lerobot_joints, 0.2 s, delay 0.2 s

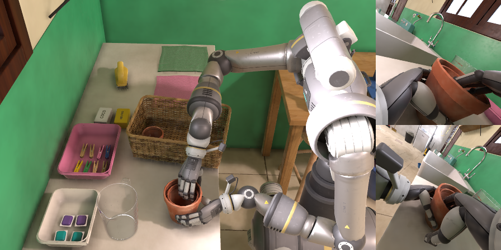R joints 88 20 -98 100 -114 38 -161, 509 128 66, -6 12 -99, 36 93 9, 57, tips 12 4 104, 18 74 105, 3 74 105, -10 75 102, -23 76 91. L joints -2 18 -21 118 -58 -44 153, 539 174 50, 90 -38 -21, -39 -92 0, 81, tips 8 13 102, 19 -92 102, 4 -87 105, -10 -86 103, -23 -84 88. Torso joints 229. Camera 506 970 1077, 2 -76 -65, -100 -4 0
{"right_j1.pos": 87.8, "right_j2.pos": 20.2, "right_j3.pos": -97.9, "right_j4.pos": 100.0, "right_j5.pos": -114.2, "right_j6.pos": 37.5, "right_j7.pos": -160.7, "right_grip.pos": 71, "right_thumb_x.pos": 12.4, "right_thumb_y.pos": 4.4, "right_thumb_z.pos": 104.3, "right_index_x.pos": 18.1, "right_index_y.pos": 74.0, "right_index_z.pos": 105.5, "right_middle_x.pos": 3.0, "right_middle_y.pos": 74.1, "right_middle_z.pos": 105.3, "right_ring_x.pos": -10.4, "right_ring_y.pos": 74.7, "right_ring_z.pos": 102.4, "right_little_x.pos": -22.8, "right_little_y.pos": 76.0, "right_little_z.pos": 91.4, "left_j1.pos": -1.9, "left_j2.pos": 17.5, "left_j3.pos": -20.8, "left_j4.pos": 117.6, "left_j5.pos": -58.5, "left_j6.pos": -43.8, "left_j7.pos": 152.7, "left_grip.pos": 100, "left_thumb_x.pos": 8.0, "left_thumb_y.pos": 13.5, "left_thumb_z.pos": 101.6, "left_index_x.pos": 19.3, "left_index_y.pos": -91.8, "left_index_z.pos": 101.8, "left_middle_x.pos": 4.1, "left_middle_y.pos": -87.4, "left_middle_z.pos": 105.3, "left_ring_x.pos": -10.1, "left_ring_y.pos": -85.8, "left_ring_z.pos": 102.8, "left_little_x.pos": -22.8, "left_little_y.pos": -83.6, "left_little_z.pos": 88.1, "t1.pos": 228.9}

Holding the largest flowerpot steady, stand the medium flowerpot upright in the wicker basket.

{"right_j1.pos": 86.5, "right_j2.pos": 22.3, "right_j3.pos": -98.7, "right_j4.pos": 101.2, "right_j5.pos": -115.6, "right_j6.pos": 36.4, "right_j7.pos": -161.0, "right_grip.pos": 71, "right_thumb_x.pos": 12.6, "right_thumb_y.pos": 4.0, "right_thumb_z.pos": 104.2, "right_index_x.pos": 18.1, "right_index_y.pos": 74.2, "right_index_z.pos": 105.5, "right_middle_x.pos": 3.0, "right_middle_y.pos": 74.3, "right_middle_z.pos": 105.3, "right_ring_x.pos": -10.4, "right_ring_y.pos": 74.9, "right_ring_z.pos": 102.4, "right_little_x.pos": -22.8, "right_little_y.pos": 75.9, "right_little_z.pos": 91.6, "left_j1.pos": -1.9, "left_j2.pos": 17.5, "left_j3.pos": -20.8, "left_j4.pos": 117.4, "left_j5.pos": -58.9, "left_j6.pos": -43.7, "left_j7.pos": 152.7, "left_grip.pos": 94, "left_thumb_x.pos": 3.8, "left_thumb_y.pos": -16.8, "left_thumb_z.pos": 105.0, "left_index_x.pos": 18.0, "left_index_y.pos": -70.5, "left_index_z.pos": 106.6, "left_middle_x.pos": 4.7, "left_middle_y.pos": -72.4, "left_middle_z.pos": 105.3, "left_ring_x.pos": -9.9, "left_ring_y.pos": -80.9, "left_ring_z.pos": 103.7, "left_little_x.pos": -23.2, "left_little_y.pos": -84.6, "left_little_z.pos": 87.1, "t1.pos": 228.7}
